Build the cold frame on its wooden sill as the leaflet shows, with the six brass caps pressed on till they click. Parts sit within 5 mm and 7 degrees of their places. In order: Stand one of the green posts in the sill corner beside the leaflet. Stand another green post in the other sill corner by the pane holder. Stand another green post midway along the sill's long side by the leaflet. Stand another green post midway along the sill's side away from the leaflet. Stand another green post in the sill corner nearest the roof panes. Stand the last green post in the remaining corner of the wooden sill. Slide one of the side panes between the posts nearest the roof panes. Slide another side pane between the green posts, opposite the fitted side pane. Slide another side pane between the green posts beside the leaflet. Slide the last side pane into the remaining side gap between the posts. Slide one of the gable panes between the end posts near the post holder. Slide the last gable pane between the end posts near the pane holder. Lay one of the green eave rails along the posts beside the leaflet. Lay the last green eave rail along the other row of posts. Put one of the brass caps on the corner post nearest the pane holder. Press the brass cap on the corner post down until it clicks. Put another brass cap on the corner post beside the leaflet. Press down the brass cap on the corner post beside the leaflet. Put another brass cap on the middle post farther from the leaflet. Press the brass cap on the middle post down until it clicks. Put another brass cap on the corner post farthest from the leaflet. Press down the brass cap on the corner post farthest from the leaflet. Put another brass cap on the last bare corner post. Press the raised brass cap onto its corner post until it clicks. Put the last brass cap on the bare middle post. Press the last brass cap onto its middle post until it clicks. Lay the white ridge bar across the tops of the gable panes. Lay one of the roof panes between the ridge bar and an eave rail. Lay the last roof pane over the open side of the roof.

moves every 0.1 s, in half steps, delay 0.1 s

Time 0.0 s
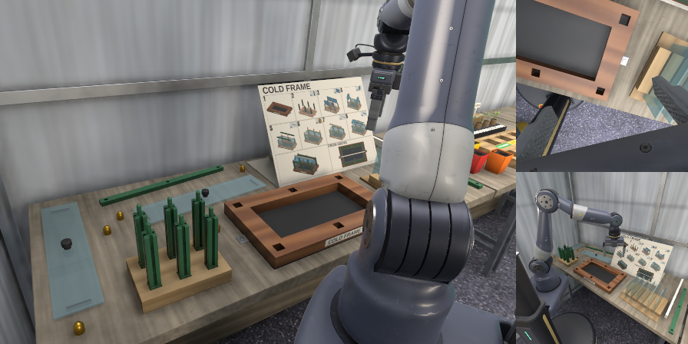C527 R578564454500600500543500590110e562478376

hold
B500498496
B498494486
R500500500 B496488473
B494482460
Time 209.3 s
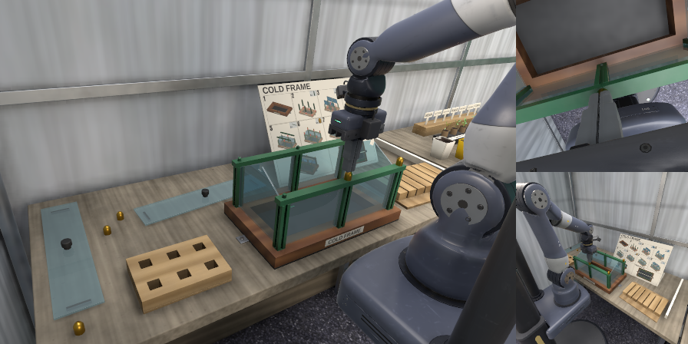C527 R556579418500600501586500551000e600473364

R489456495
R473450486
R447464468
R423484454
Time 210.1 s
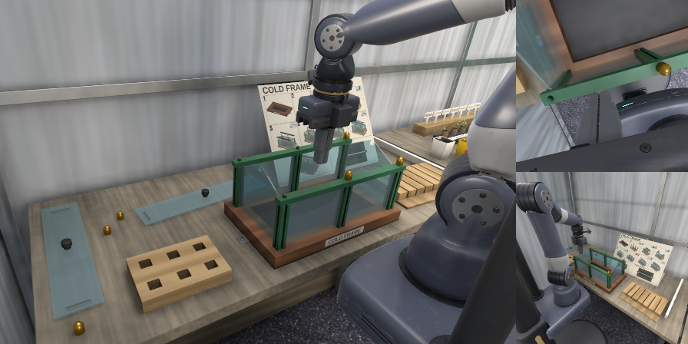C527 R532572405500600502586499551000e595472370

R410536447
R410536447497500501500
R412536448
R409536449
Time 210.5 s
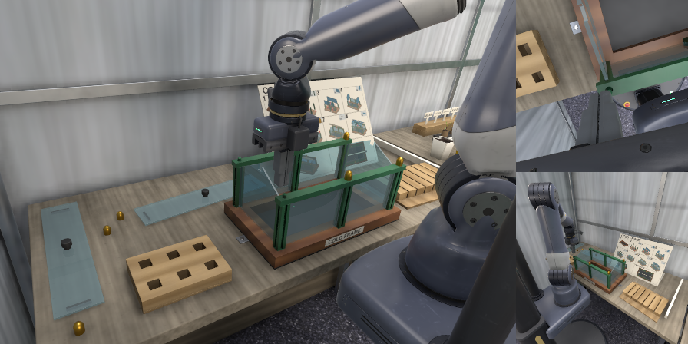C527 R512579393500600501586499551000e577474375

R412536448
R412534448499500502534
R412534448
R412536448
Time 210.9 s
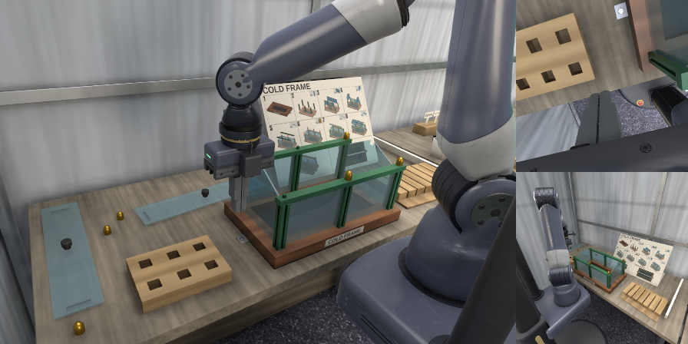C527 R493587382500600501586499551007e558479374

R414536449
R415534452
R413534451
R412534448
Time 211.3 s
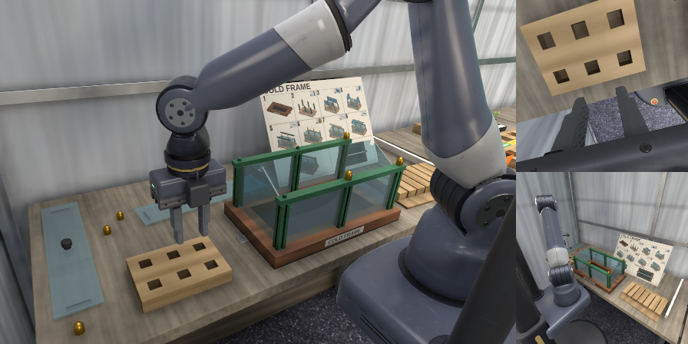C527 R473594371500600501586500551034e540489370

R412534448
R415534450
R414536449
R417536451
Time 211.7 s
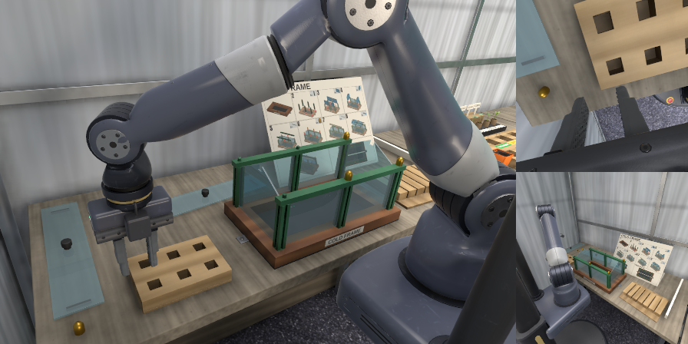C527 R454602359500600501586499551034e525504364

R425536457
R438532464
R457526474
R476520485
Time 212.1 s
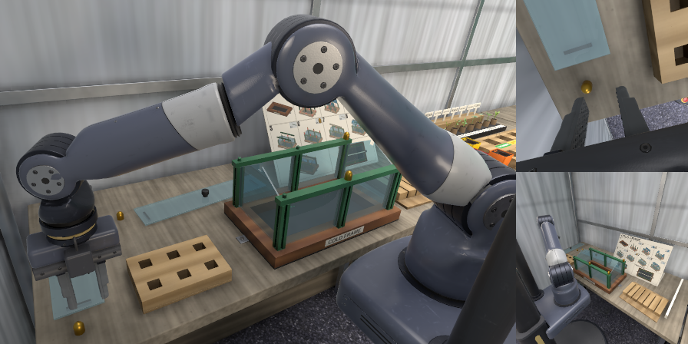C527 R438610350500600501586500551034e515519360

R491510495
hold
hold
hold
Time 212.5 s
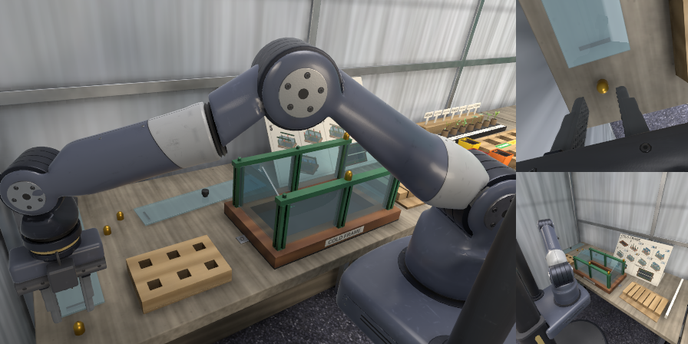C527 R436612349500600500586500551034e514521359

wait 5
R502510501
R504522502
R504534502
R502538501
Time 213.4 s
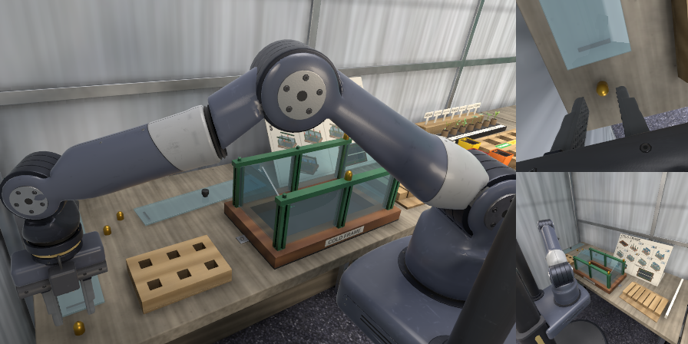C527 R436615349500600500586500551034e513523359

R500532500
R502522501
R502510501
hold
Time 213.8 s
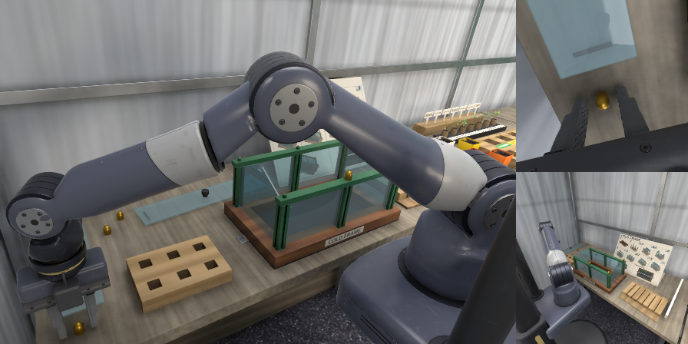C527 R436622349500600500586500551034e511526359

hold
R502498501497500501466
hold
R502500501500500500500
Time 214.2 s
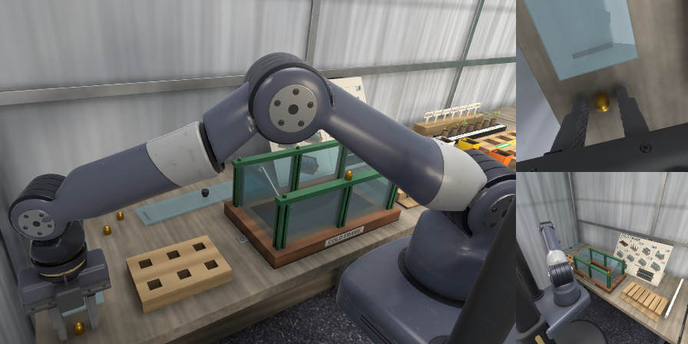C527 R436622350499600499586501551034e511526359

hold
R503498499
hold
hold
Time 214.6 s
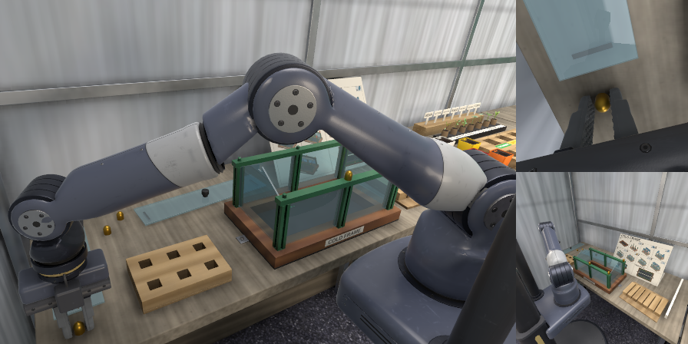C527 R436622349500600500586501551016e511526359

hold
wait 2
R502490501
R504480502
R518470509
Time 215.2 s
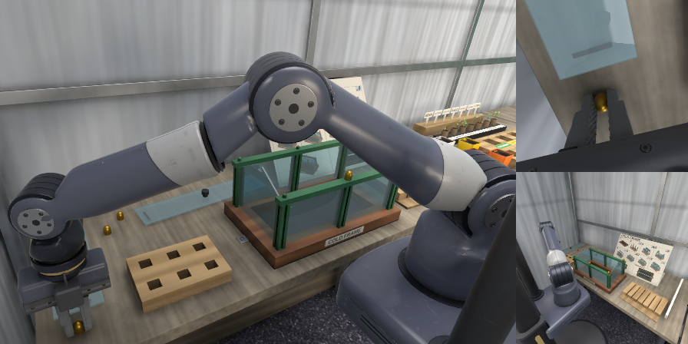C527 R436620349500600500586501551015e512525359

R535462520
R554456530
R570454538
R580454545
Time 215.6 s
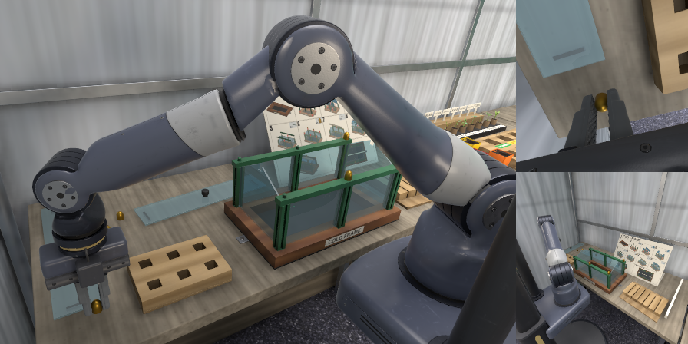C527 R446612355499600500586501551015e520510363

R584454547
R582458546
R584458547
R584458547
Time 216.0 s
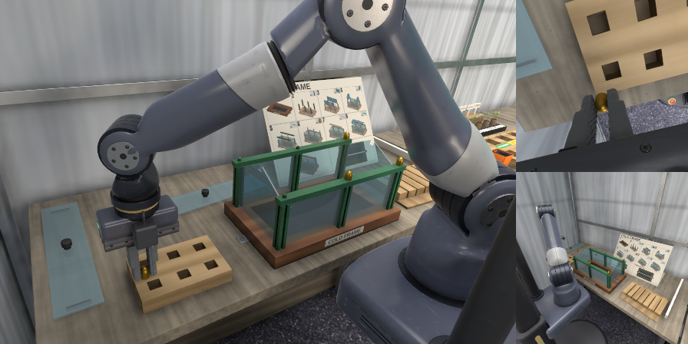C527 R464602366499600499586501551015e534495368

R582458546
R582460546
R584460547
R582460546
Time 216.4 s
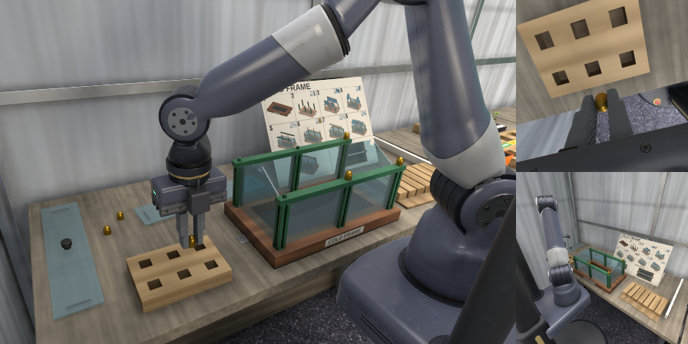C527 R482594376499600499586501551015e549484373

R584458547
R582460546
R584460547
R582462546
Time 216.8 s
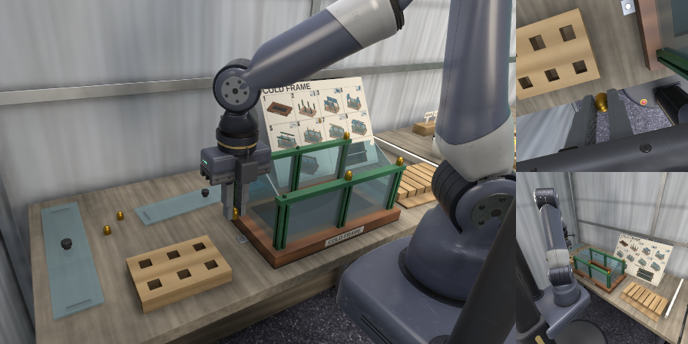C527 R500585386499600499586501551015e568476375

R580466545
R571472541
R560480535
R543492526
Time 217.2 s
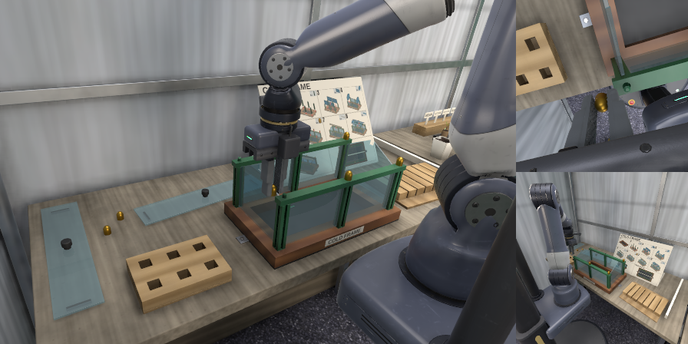C527 R516579394499600500586501551015e583473374

R528502516
R512504506
hold
hold
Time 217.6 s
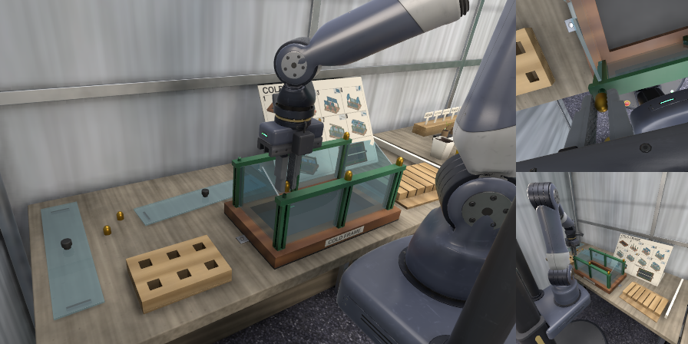C527 R520580396500600500586500551015e585473374

hold
hold
R501500503
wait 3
R501504498
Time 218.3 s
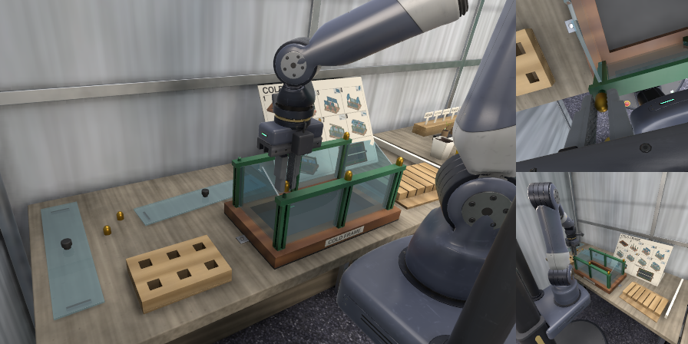C527 R519580397500600500586500551015e585473374

R501508498
R500510500
R502510501
R503512499
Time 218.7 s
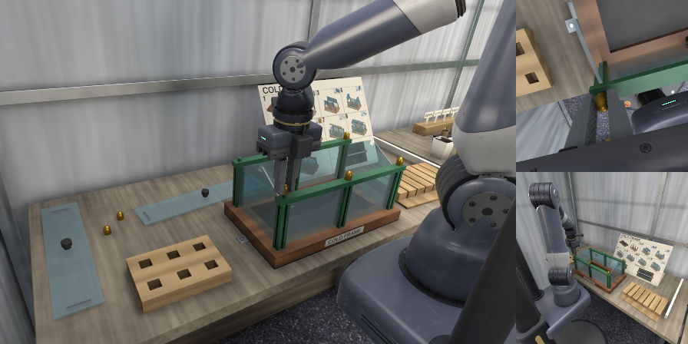C527 R519582396500600500586500551015e583473374

R503510499
R502506501
hold
hold
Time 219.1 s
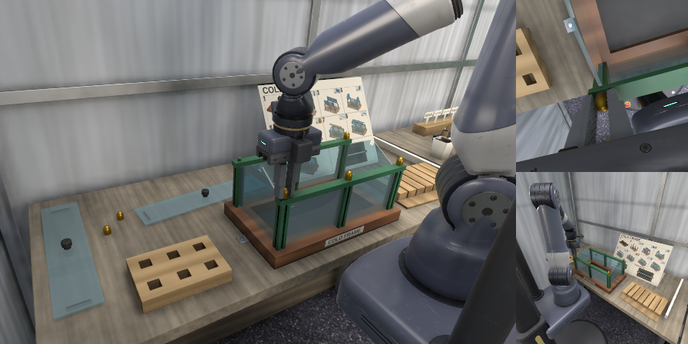C527 R519583396500600500586500551015e582473375

R502498501500500500511
hold
hold
hold
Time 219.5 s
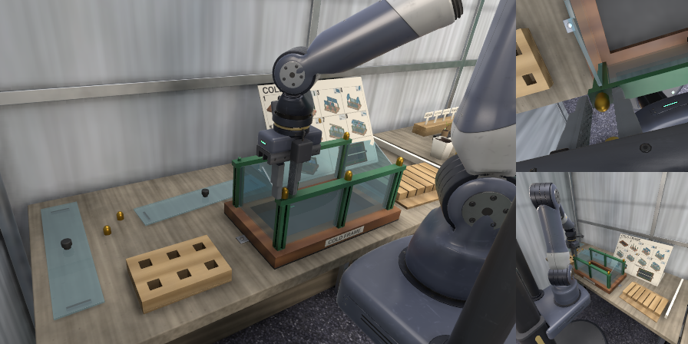C527 R519583396500600500586500551026e582473375

hold
R502488501
R502476501
R502474501
R502478501
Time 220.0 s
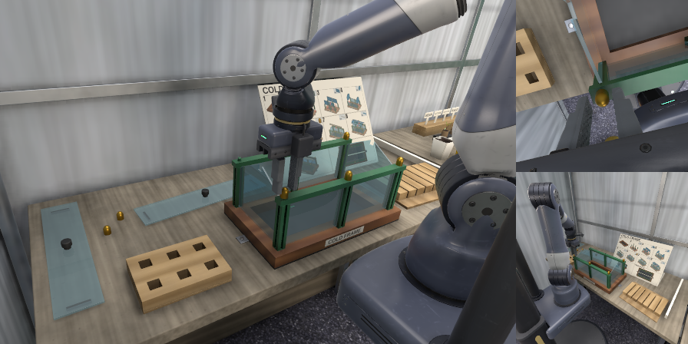C527 R520580396500600500586500551026e585473374

R500486500
hold
hold
R502500501500500500474
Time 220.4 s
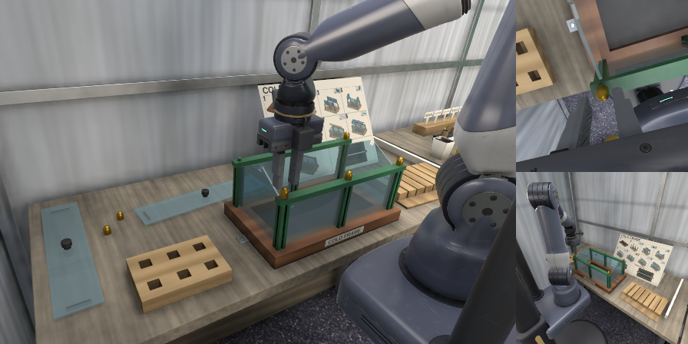C527 R519578396500600500586500551026e586472374

hold
hold
hold
hold
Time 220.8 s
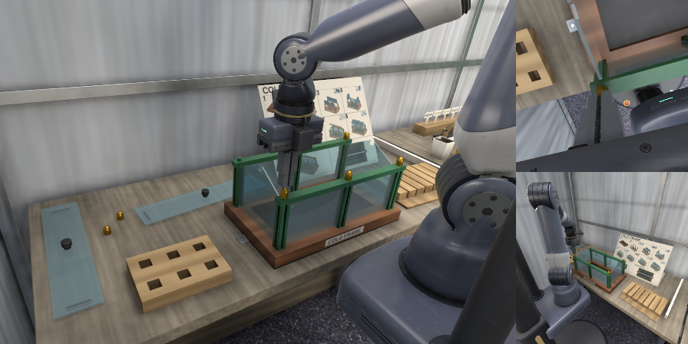C527 R519578396500600500586500551000e586472374

hold
R502502501
R502508501
R502516501
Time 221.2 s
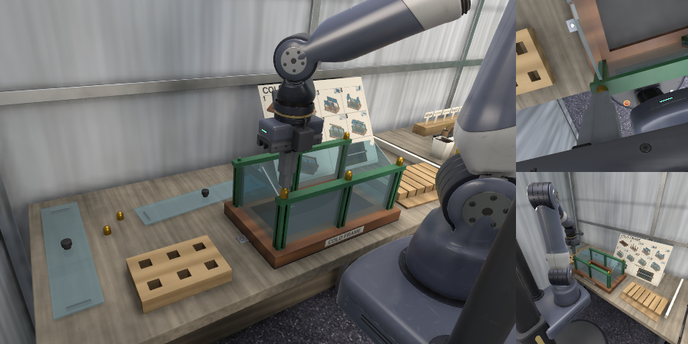C527 R519579396500600500586500551000e585472374

R502520501
R502524501
R503528499
R503530499
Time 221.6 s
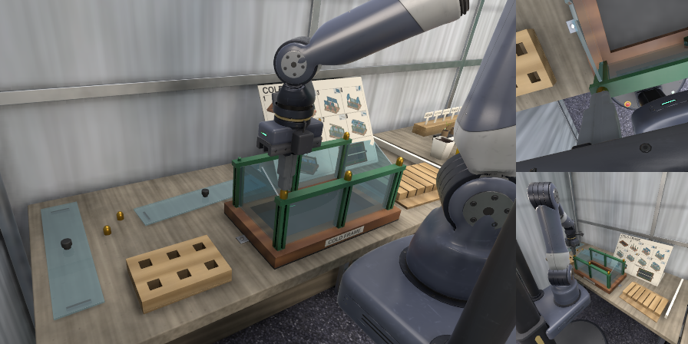C527 R519579397499600500586501551000e584472374

R503532499
hold
R504532500
hold
R504530500
R504518500
R504504500
R502488501
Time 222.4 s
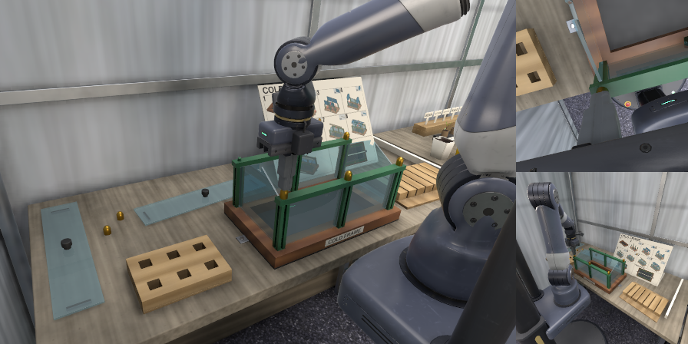C527 R519579396499600500586501551000e585473374

R500472500
R502458501
R502456501
R502464501
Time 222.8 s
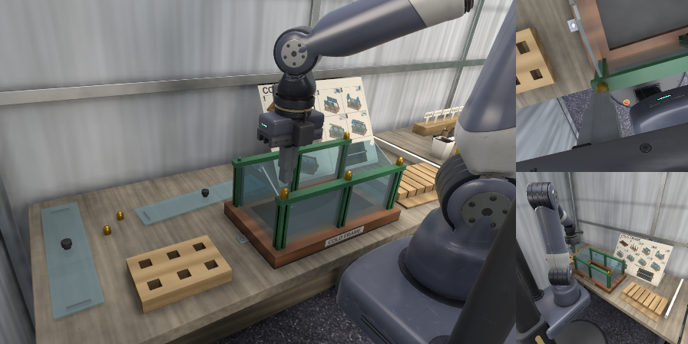C527 R519573397500600500586500551000e589472372

R502476501
R502486501
hold
hold
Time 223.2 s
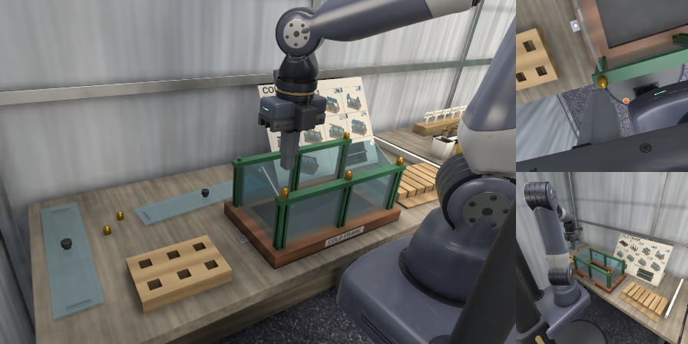C527 R520568396500600500586500551000e591472372

hold
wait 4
B500504500
B500517499
R498502499 B500531498
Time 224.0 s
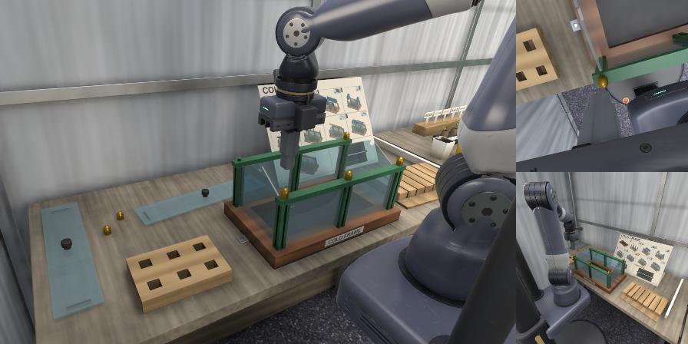C527 R518568396499600500586501551000e588472370

B500539497
B500534498
B500519499
hold
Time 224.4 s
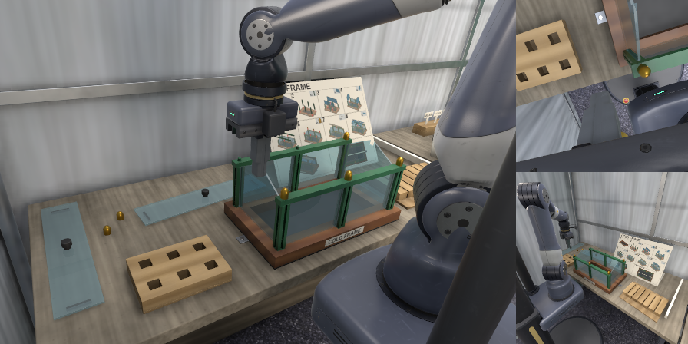C527 R505569388500600500586500550000e576472364

hold
hold
R499500497
hold
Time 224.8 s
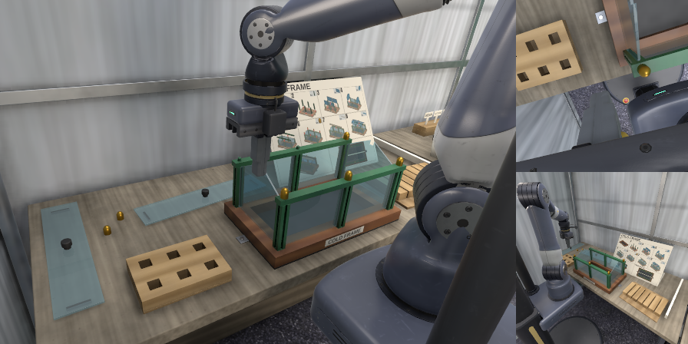C527 R506569389500600500587500550000e577472364

hold
R499500502500500500534
R488506505
R473514509
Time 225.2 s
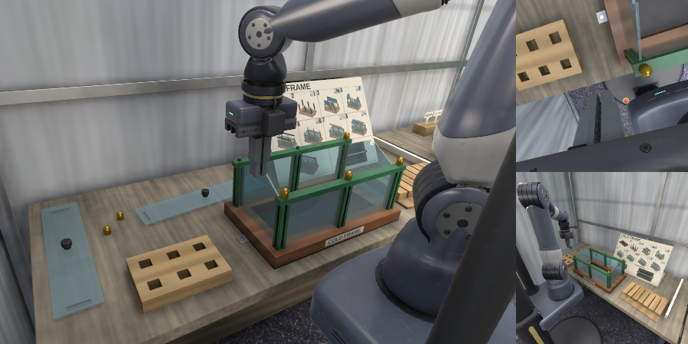C527 R505569389500600500587500550012e575472364

R450524515
R429534520
R416542525
R410544527
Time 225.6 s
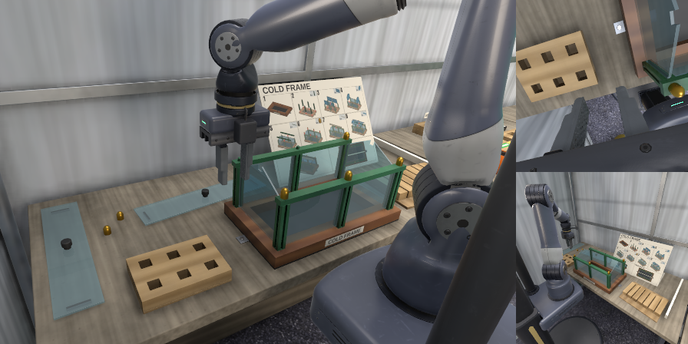C527 R491576393500600500587500550034e559475370

R408546528
R408546528
R410544527
R410544527
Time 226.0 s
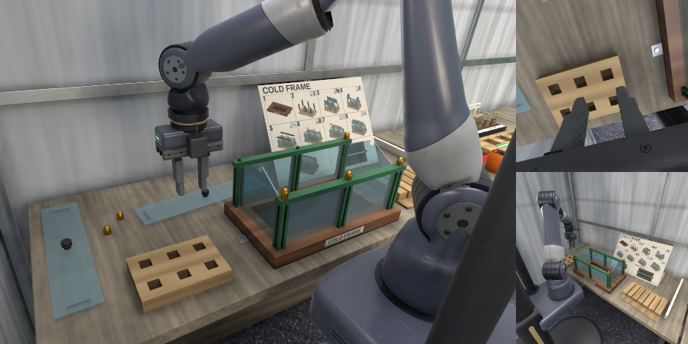C527 R470586399501600500587500550034e538484376

R410542527
R410542527
R409544526
R411544525501498503500
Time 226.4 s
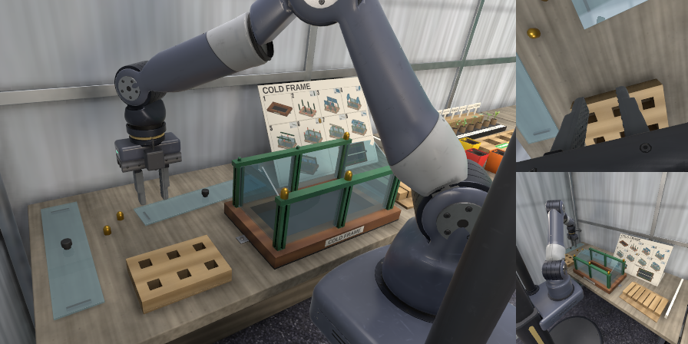C527 R450596405500600500587500550034e520497382

R410546527
R415546527
R424542522
R437538518
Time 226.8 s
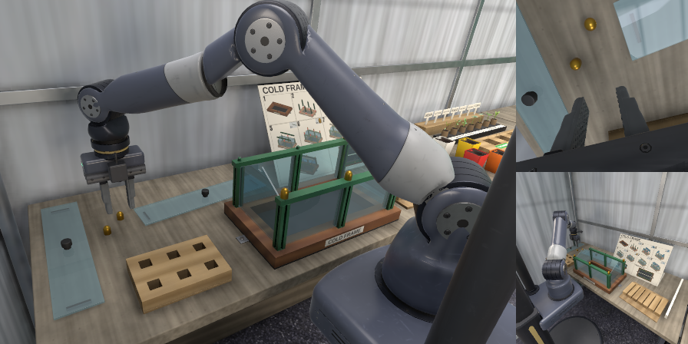C527 R431606411500600500586500551034e505516386

R458530512
R476522508
R489510504
hold
